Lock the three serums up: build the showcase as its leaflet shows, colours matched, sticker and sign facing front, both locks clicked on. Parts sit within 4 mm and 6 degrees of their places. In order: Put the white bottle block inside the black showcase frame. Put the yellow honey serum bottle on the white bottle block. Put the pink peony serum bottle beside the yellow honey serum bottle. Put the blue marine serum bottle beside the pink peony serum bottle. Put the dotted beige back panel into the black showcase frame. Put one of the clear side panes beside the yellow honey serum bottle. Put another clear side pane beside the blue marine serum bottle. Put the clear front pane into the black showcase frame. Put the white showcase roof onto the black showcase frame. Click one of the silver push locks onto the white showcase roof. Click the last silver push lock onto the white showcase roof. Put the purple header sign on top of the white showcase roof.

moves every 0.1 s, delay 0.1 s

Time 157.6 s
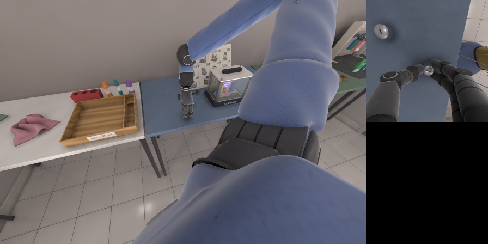C548 R505641395501600497528497404013t500482676i515517678m485518678e592491390 E453548

R501469500
R504458500t500516494i500486495m500488495
R508452503t500518493i500485495m500487495e526491479
R512451505t500520491i500483493m500485494
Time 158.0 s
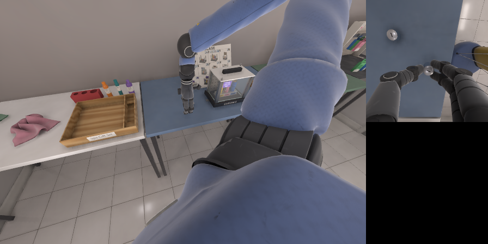C548 R506629396501600497528497404013t500482676i515517678m485518678e597485384 E453548

R517453508
R521456511499500499500
R526459513t500519492i500484494
R531461515
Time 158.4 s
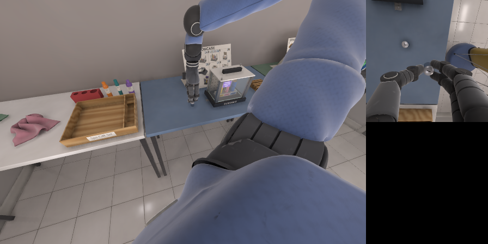C548 R513609400500600497528497404013t500482676i515517678m485518678e609480373 E453548

R536463518
R538467519499500498500
R539469520
R540470521
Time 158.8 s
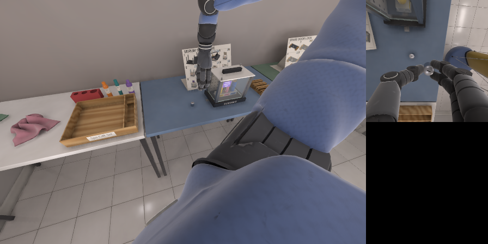C548 R527593407500600496528496404013t500482676i515517678m485518678e619476360 E453548

R541470520500500499500
R541469520e503482477
R540472520e494474477
R539476519500500498500e492476482
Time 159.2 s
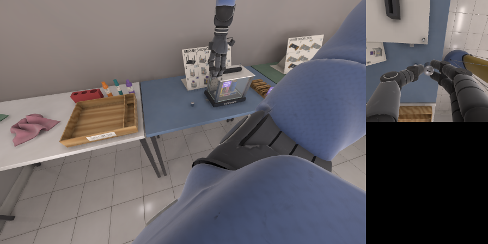C548 R545581417500600495528495404013t500482676i515517678m485518678e624470349 E453548

R529492514e497492494
R516512508500500499500e502506505
R507520503
R502514500
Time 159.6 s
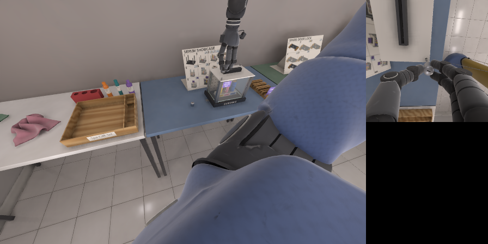C548 R557578424501600494528494404013t500482676i515517678m485518678e623465345 E453548

R500506498
hold
hold
R500498498
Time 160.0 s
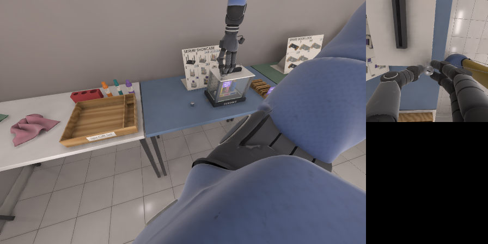C548 R558583424502600494528494404013t500482676i515517678m485518678e624467346 E453548

hold
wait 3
R500499498
R500500499501500500500
R500502500
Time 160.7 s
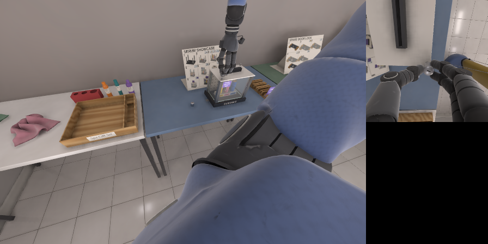C548 R558583424502600494528494404013t500482676i515517678m485518678e624467346 E453548

R500503499
R500504499
R500504499
R500503498
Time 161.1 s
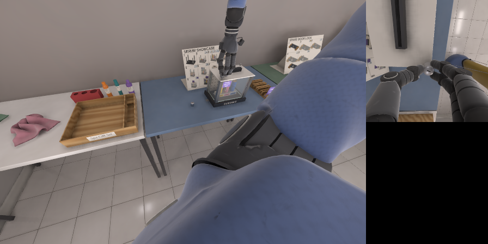C548 R558585424502600495528495404013t500482676i515517678m485518678e625468346 E453548

R500503498
R500503498
R500504499
R500504499
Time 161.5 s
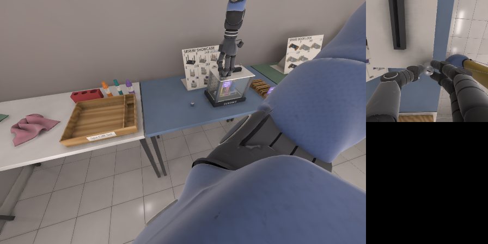C548 R558587424502600495528495404013t500482676i515517678m485518678e625469347 E453548

R500504499
R500504498
R500498498
hold
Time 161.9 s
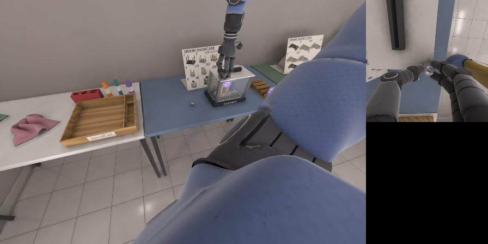C548 R558589424502600495527495404012t500482676i515517678m485518678e625470348 E453548

R500499499
hold
Rt500518493
hold
hold
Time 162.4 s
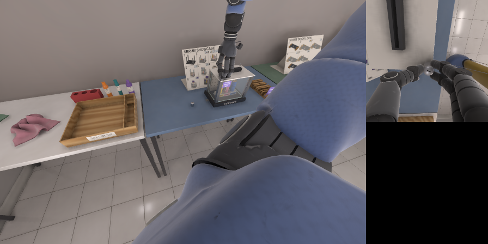C548 R558589424502600495528495404013t500482676i515517678m485518678e625470348 E453548

R500500499
R500501499i500485495
R500503498t500517493
R500505498
R500506499
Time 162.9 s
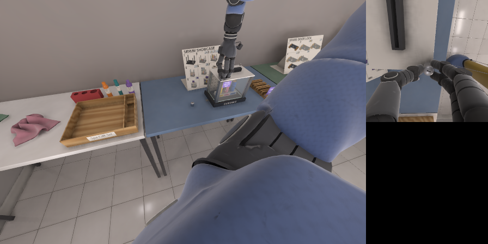C548 R558589424502600495527495404013t500482676i515517678m485518678e625471348 E453548

R500508499
hold
R501507499t500517492i500484494m500486495
hold
Rt500518492
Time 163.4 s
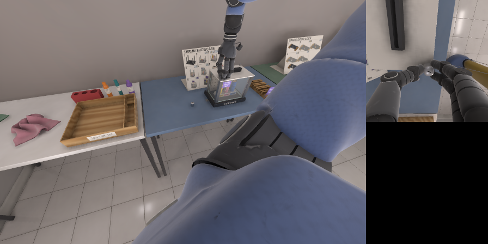C548 R558590425502600495528495404012t500483675i515517678m485519677e626471349 E453548

Rt500520491i500482493m500484494
R500504498
R500501498m500483494
R500499498
R500496498
R500495498
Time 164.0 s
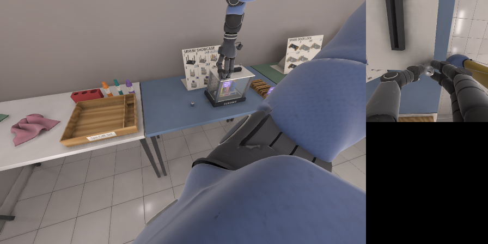C548 R558590424502600495527494404012t500483675i515517678m485519677e625471349 E453548

hold
hold
R500498498
hold
R500497498
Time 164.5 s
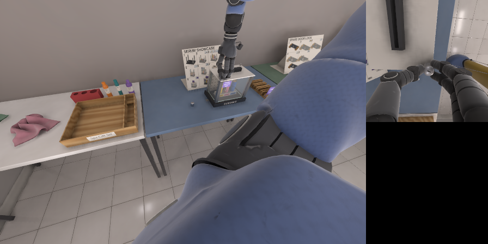C548 R558590424502600495527495404013t500483676i515517679m485519678e626471348 E453548

hold
R500498498
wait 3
Rt500519492i500484494m500485495
Rt500509497i500493498m500493498
Rt500499500i500501500m500501500
Rt500498500i500502500m500502500
Rt500497500i500503500m500503500
Rt500497500i500504500m500504500
Rt500492500i500509499m500508500
hold
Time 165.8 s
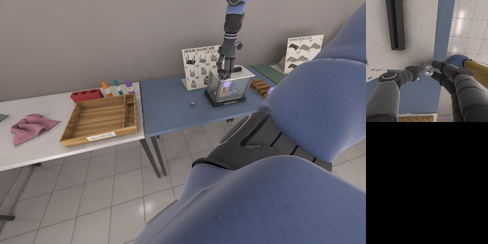C548 R558589424502600495528495404019t500479676i515520679m485522678e625470348 E453548

R500499499i500505499m500503500
Ri500502500
hold
hold
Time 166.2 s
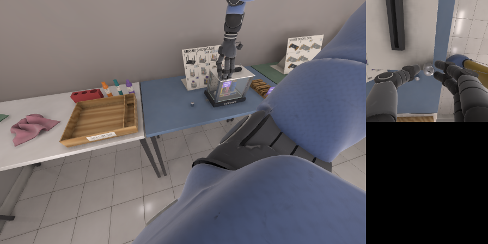C548 R558590424502600495528495404033t500472676i515527678m485527678e625471348 E453548

R500490498
R499481498
R497469499
R492463498
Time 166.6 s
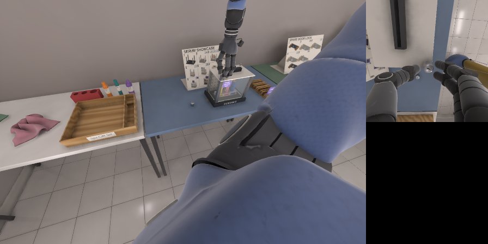C548 R558585424502600495528495404033t500472676i515527678m485527678e625469346 E453548

R477476498
R461496498
R452513499500500500500
R453521499501500501500
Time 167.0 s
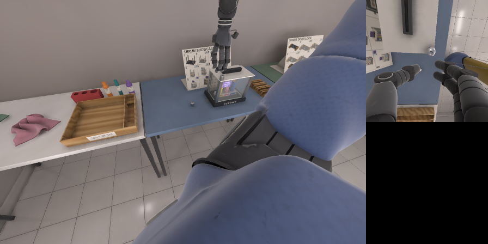C548 R546578424502600495527495404033t500472676i515527678m485527678e619464349 E453548

R456527498
R460530497
R465536496
R471542497501500501500
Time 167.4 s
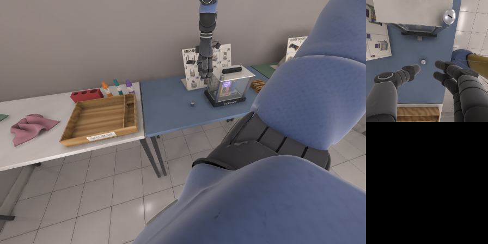C548 R527590424502600496527495404033t500472676i515527678m485527678e610469362 E453548

R477547498
R484548498
R490547498
R494544498
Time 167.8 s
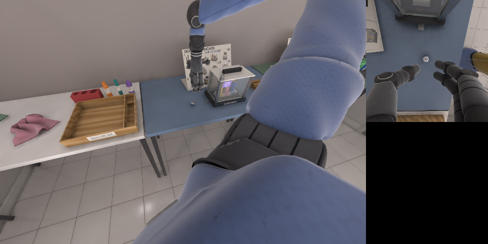C548 R518611423502600496528495404033t500472676i515527678m485527678e604478375 E453548

R497538498
R499530498e499520513
R500520498501500501500e501514508
R500511498e501510505
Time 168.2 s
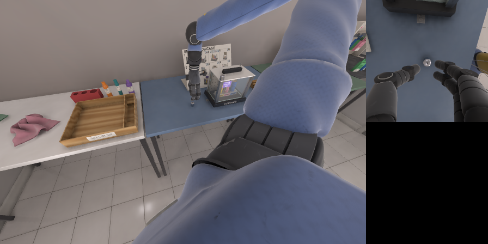C548 R517627423502600496527496404033t500472676i515527678m485527678e601487383 E453548

R500505498e502506503
hold
hold
hold
hold
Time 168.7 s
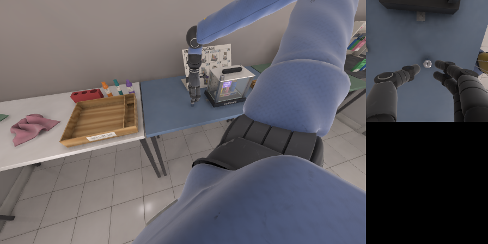C548 R517630423501600497528497404033t500472676i515527678m485527678e601489384 E453548

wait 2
R500503498
R500509498
R500514498
R500516498
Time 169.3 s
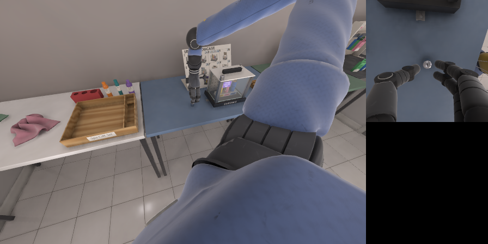C548 R517632423501600497528496404033t500472676i515527678m485527678e601490385 E453548

R500515499
R500512499t500504500i500496500m500496500
R500507498t500511500i500488500m500489500
R499503498t500511500m500489500
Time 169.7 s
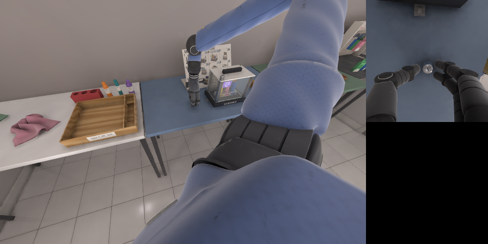C548 R517639423501600496528496404031t500473676i515527678m485526678e600494387 E453548

Rt500501500i500499500m500499500
R500499499t500505497i500497498m500497498
Rt500513494i500491496m500491496
Rt500521491i500484494m500484494
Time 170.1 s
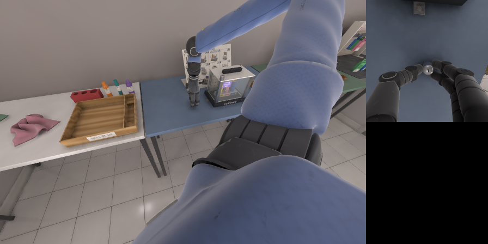C548 R517640423501600497528497404018t500479676i515520678m485520678e600495388 E453548

R500497498t500518492
R500491498t500518492i500484494m500485494
R500482499
R500469499
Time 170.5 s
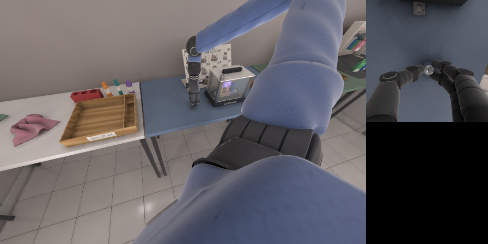C548 R517639423501600497528497404013t500482675i515519677m485518677e600494387 E453548

R501457499
R504449501
R507447503
R512448506
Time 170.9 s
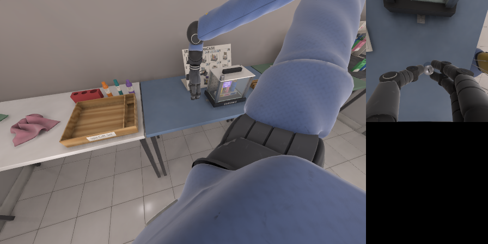C548 R518623423501600497528497404013t500482675i515518677m485518677e604486381 E453548

R517450509
R523452513
R527455515
R533460518499500499500
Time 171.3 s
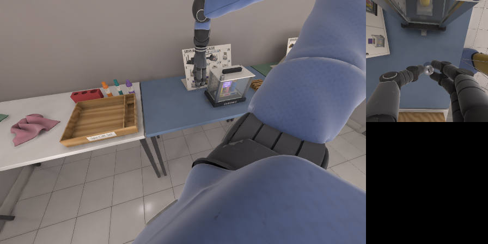C548 R525601428500600497528497404013t500482675i515518677m485518677e609476370 E453548

R537466520e503484483
R539471522e501486485
R541474523
R543478523500500499500
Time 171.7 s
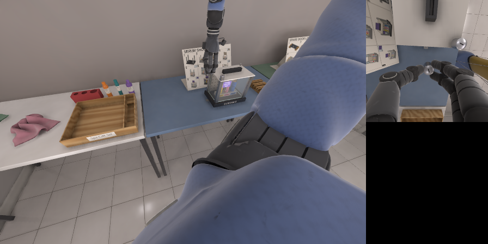C548 R540586437500600496528496404013t500482675i515518677m485518677e612469361 E453548

R544480524
R544481524500500499500
R544481524
R543481524500500499500
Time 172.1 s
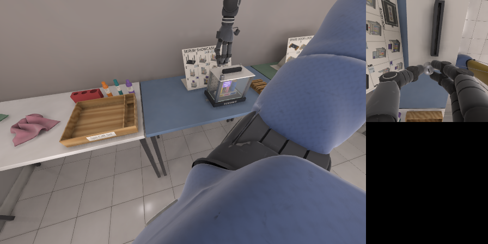C548 R559578448500600495528495404013t500482675i515518677m485518677e612465357 E453548

R544481524
R544481523500500498500
R544482523
R544485524
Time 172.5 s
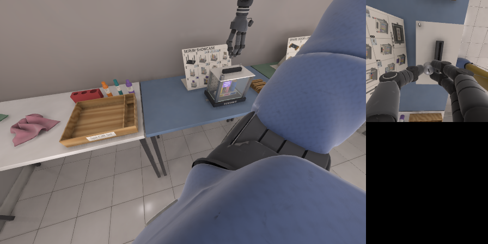C548 R579570459501600494528494404013t500482675i515518677m485518677e608462357 E453548

R543492524
R537508520500500499500
R528525515
R516532507
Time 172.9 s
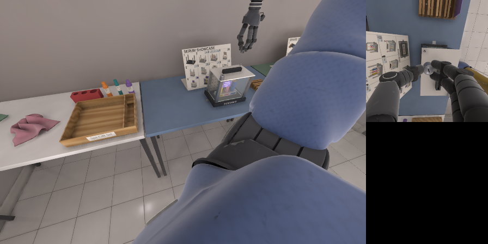C548 R597568470501600494528494404013t500482675i515518677m485518677e602463363 E453548

R507529501
R501520498
R499512497
R499505498
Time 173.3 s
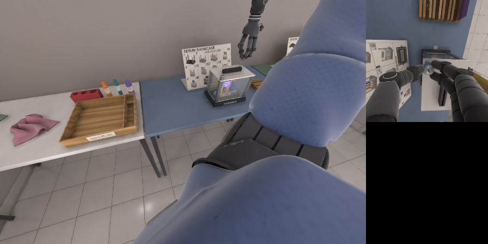C549 R601581472501600493528493404013t500482675i515518677m485518677e606470366 E453548

hold
hold
hold
hold
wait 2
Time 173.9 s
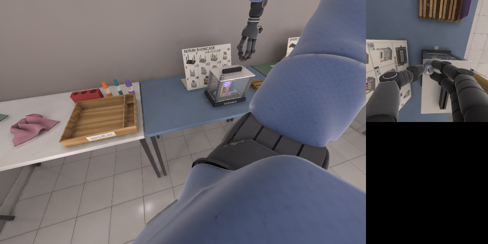C548 R601583472502600494528494404013t500482675i515518677m485518677e607471366 E453548

R499499498
R499500499
R500502500
R500503499
R500503498
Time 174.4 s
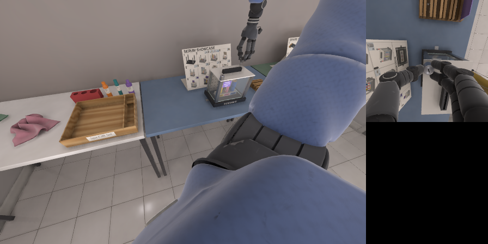C548 R601584473502600494528494404013t500482675i515518677m485518677e607471367 E453548

R500503498
R500503498
R499503498
R499503498
